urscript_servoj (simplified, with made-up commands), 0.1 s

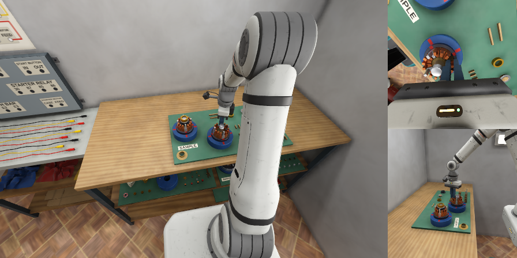R joints 11 24 113 0 44 -80, 528 -94 107, 0 0 -100, 93 -36 0, 6. Torso joints 451. Base. Camera 1 137 680, 66 -11 -74, -17 -99 0
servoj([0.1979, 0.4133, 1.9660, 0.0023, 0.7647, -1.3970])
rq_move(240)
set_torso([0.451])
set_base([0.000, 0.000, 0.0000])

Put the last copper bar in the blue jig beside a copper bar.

rq_move(205)
